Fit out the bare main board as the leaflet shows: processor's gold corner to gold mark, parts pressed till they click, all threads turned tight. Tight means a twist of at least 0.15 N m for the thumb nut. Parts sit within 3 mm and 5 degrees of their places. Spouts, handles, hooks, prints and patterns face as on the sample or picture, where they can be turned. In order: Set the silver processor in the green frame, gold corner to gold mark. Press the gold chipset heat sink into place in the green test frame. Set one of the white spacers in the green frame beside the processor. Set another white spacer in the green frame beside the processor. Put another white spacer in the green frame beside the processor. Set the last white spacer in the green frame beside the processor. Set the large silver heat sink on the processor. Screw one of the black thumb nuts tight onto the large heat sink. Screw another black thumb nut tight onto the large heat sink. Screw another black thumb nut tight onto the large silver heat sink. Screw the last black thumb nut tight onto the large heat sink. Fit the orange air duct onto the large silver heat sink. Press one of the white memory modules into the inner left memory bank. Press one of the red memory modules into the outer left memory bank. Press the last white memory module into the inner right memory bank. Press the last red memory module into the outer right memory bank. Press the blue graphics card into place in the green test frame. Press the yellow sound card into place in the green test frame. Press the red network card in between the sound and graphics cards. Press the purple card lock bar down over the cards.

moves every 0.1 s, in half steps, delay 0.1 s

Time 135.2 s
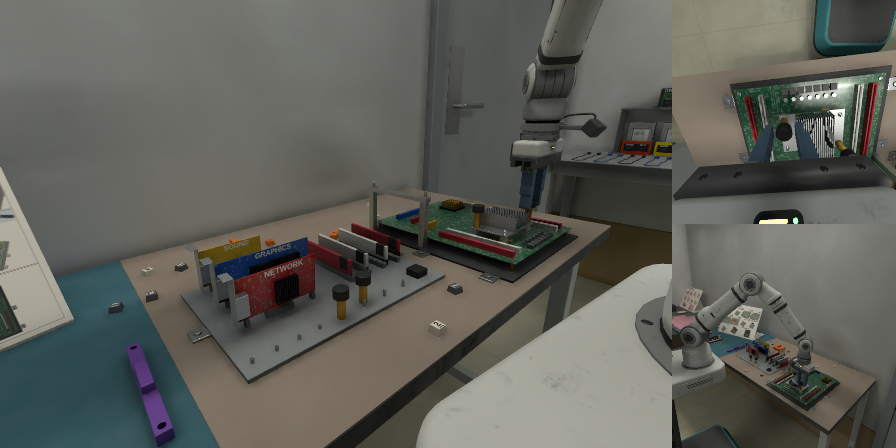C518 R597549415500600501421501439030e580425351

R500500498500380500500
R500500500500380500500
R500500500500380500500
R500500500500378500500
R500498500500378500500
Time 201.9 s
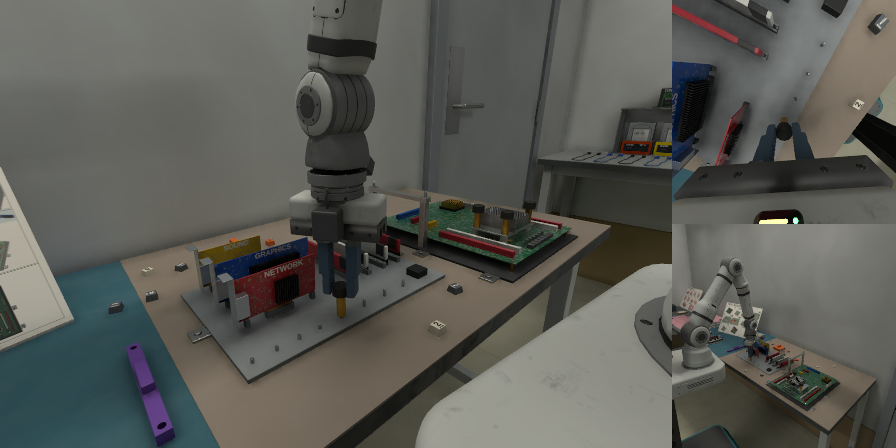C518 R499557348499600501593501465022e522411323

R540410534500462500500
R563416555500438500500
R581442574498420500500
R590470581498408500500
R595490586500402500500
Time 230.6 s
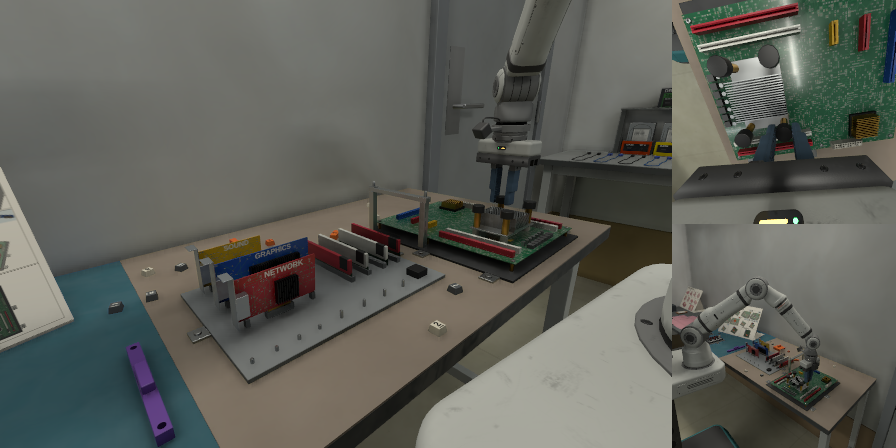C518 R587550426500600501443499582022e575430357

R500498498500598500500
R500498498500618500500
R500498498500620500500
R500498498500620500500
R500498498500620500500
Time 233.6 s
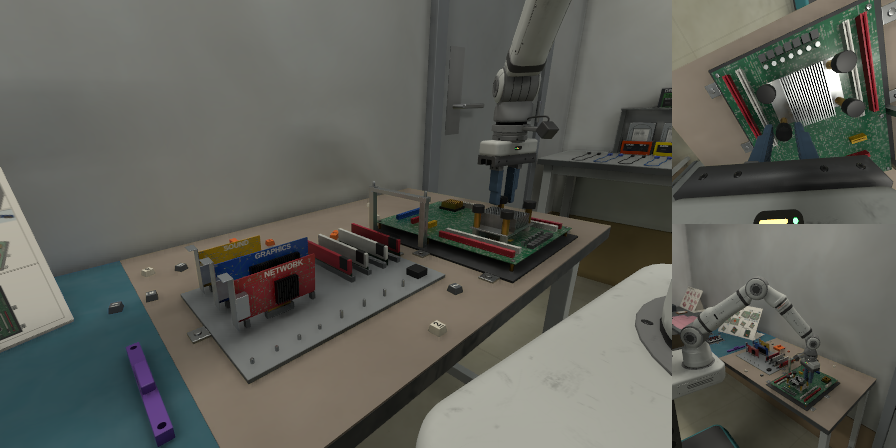C518 R587550426500600501407500462032e575430357

R500500500
hold
hold
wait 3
R500490500
R500478500
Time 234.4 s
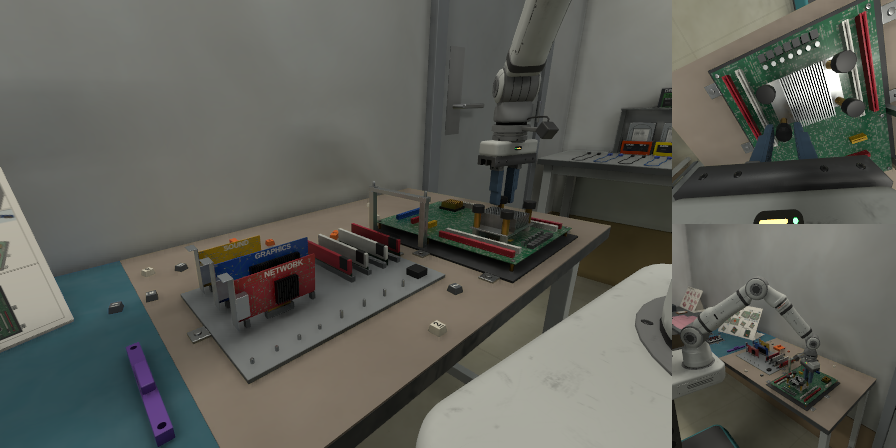C518 R587550426500600501407500462028e575430357

R492454499500494500500
R480438497500486500500
R453442491500466500500
R425460487500446500496
R399480484500430502500
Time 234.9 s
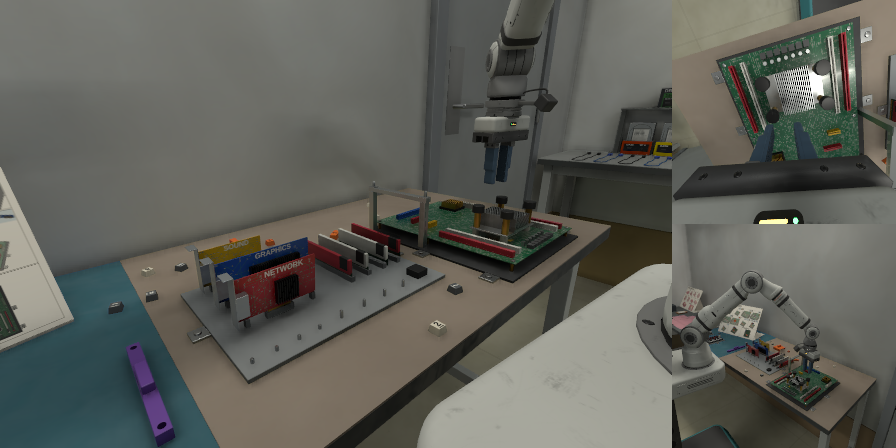C518 R580537425500600501416501446028e572424352

R383494482500418502500
R376498479500412500500
R374500478500410500500
R374500480500410500500
R376500481498410502500
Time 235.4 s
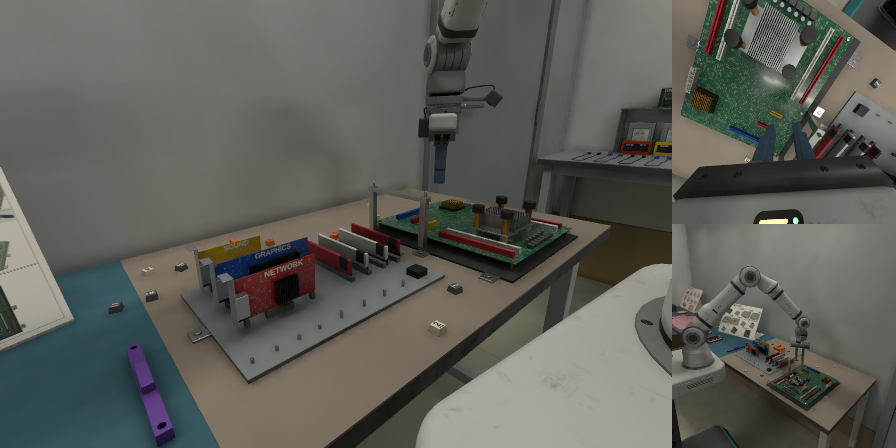C518 R548536420500600501479501402024e557419348

R376498479498412502500
R376498479500412502500
R376500481500410500500
R376500481500410500500
R376500481500410502500
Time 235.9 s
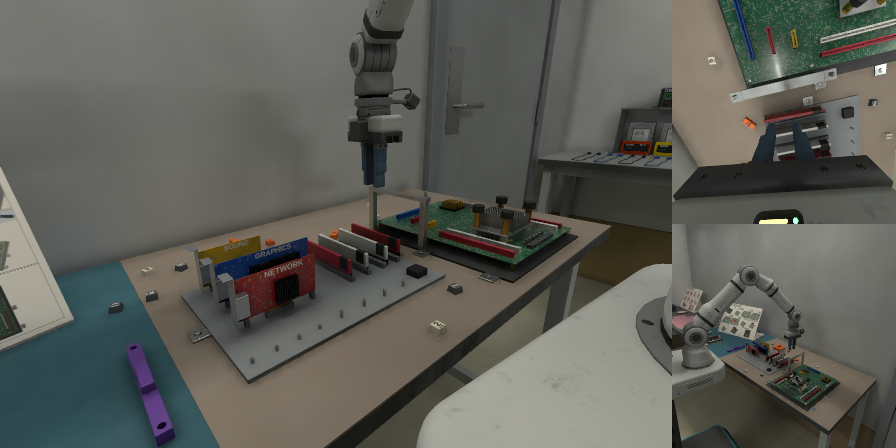C518 R514536414501600500559500419024e540420346

R376500481500412502500
R376500481500412502500
R376500479500410502500
R376504481500410502500
R376512481500412500500
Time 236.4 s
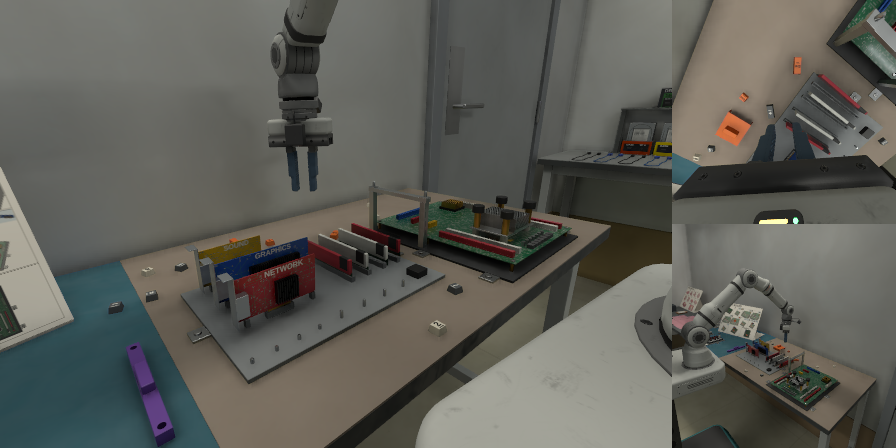C518 R480536409500600501599500490024e523425343

R379532481500414502500
R388554480500420502500
R411566486502436502500
R437566489502454502500
R468546496500474502500
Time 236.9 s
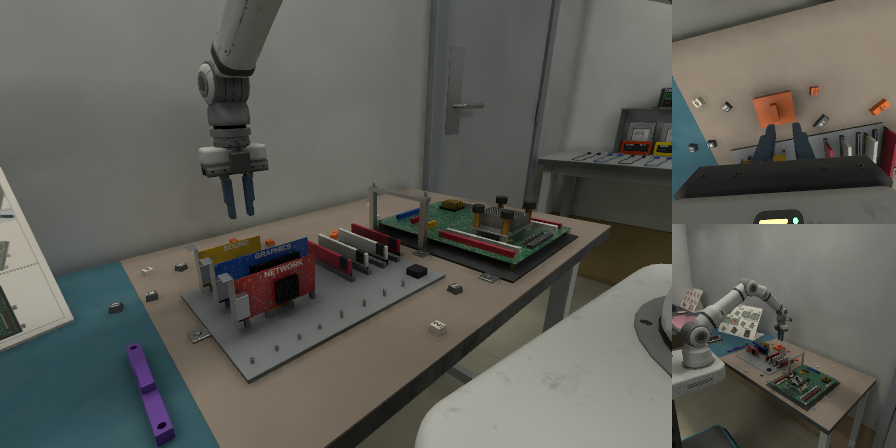C518 R451548404500600501582500557024e505440344

R488524498
R498508500
R500502500500500500500
hold
hold
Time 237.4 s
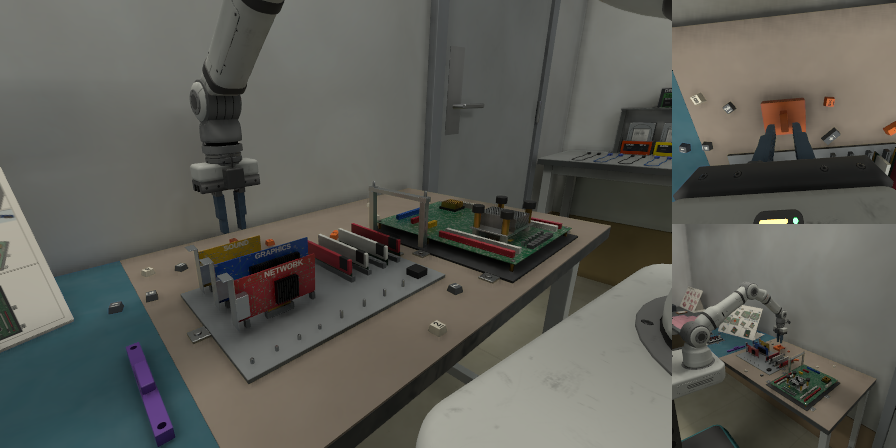C518 R448553404499600500577500563024e502446345

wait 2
R502504500
R502508500
R500518498502500500500
R500528498
R500534500
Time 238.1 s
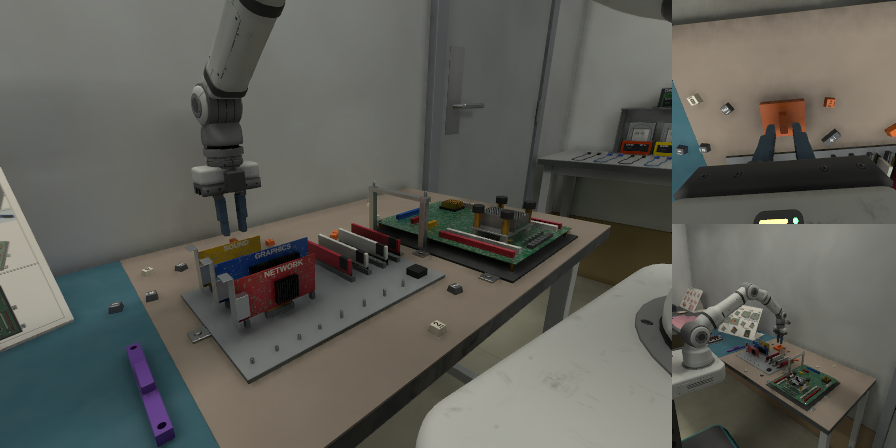C518 R449555404499600501578500563024e501446346

R500532502
R500522500
R500510500
hold
R500500500
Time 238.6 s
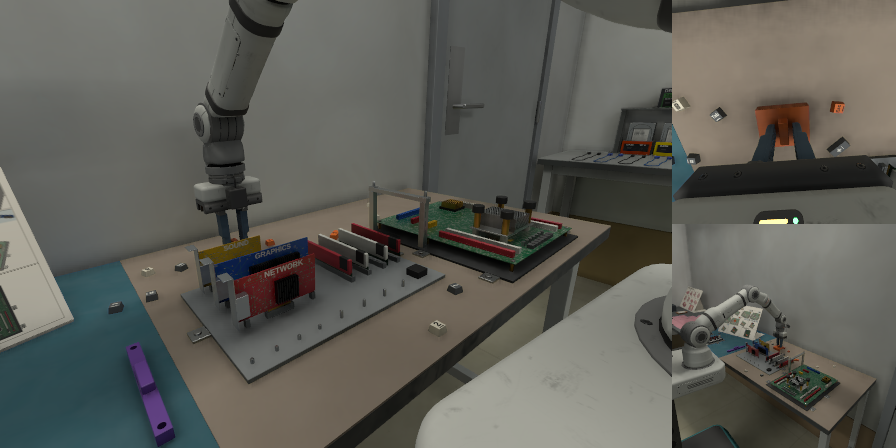C518 R448562404499600501578500563024e500450347

R500500500500500500476
hold
hold
hold
hold
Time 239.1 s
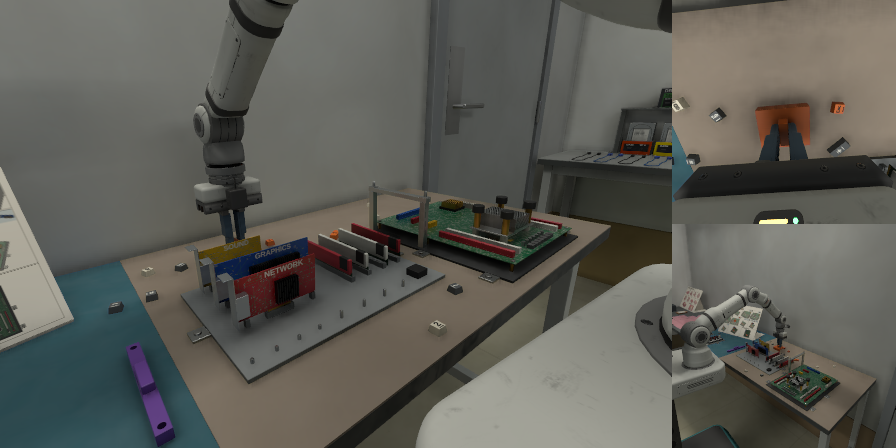C518 R448562404499600501578500563011e500450347

hold
R502490498
R506478499500498500500
R524450501500492500500
R548422505500484500500
R580402505500474500500
R606396507498464500500
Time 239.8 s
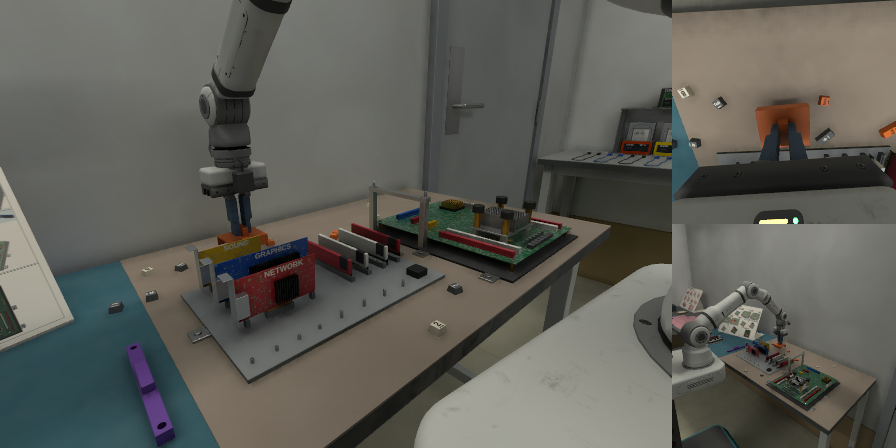C518 R454552404499600502574500568011e505442345

R624402507498458500500
R630416508498456500500
R632446508498456498500
R632474508500456498500
R632492510500456498500
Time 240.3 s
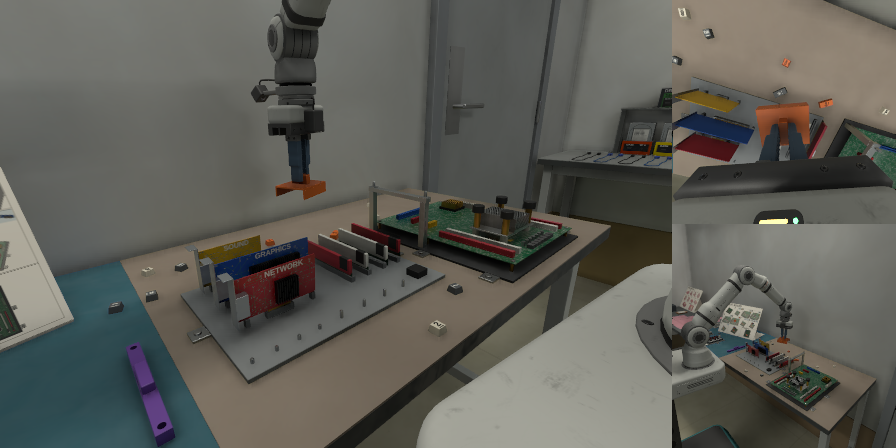C518 R486529406498600501544500590011e526420339

R632498508500456498500
R632500508500456498500
R630500508500456498500
R630500508500456500500
R632500508500456500500
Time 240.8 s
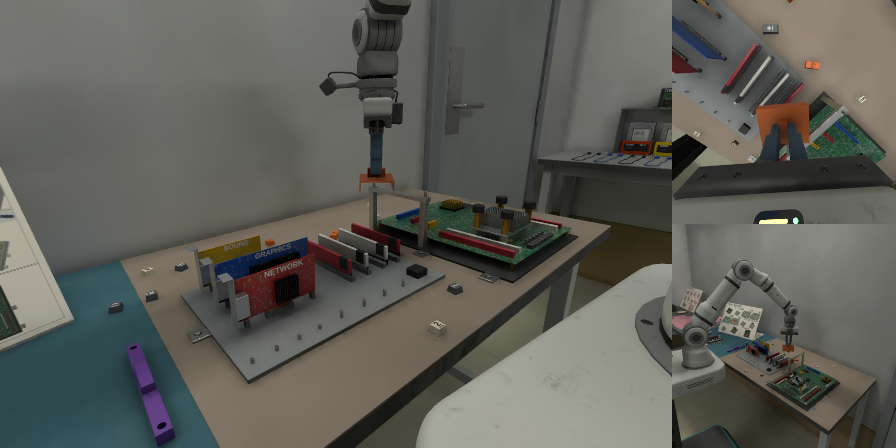C518 R521528409499600501504499600011e543413338

R632500510500456498500
R630500510500454498500
R630500510500454498500
R630504508500456500500
R622522509500460500500
